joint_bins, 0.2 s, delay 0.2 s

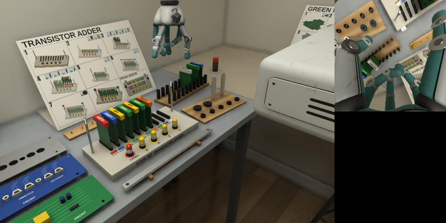R joints 11 43 88 5 52 -18, 639 -90 189, -5 8 -100, 100 8 -4, 61, tips 0 -74 147, 111 -36 129, 12 17 146, -12 16 146, 16 5 117. Torso joints 783. Base. Camera 29 490 441, 64 -58 -50, -69 -72 -4

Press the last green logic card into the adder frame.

141 143 105 130 136 111 97 128 128 128 128 128 128 128 128 128 128 128 128 128 128 128 128 128 128 128
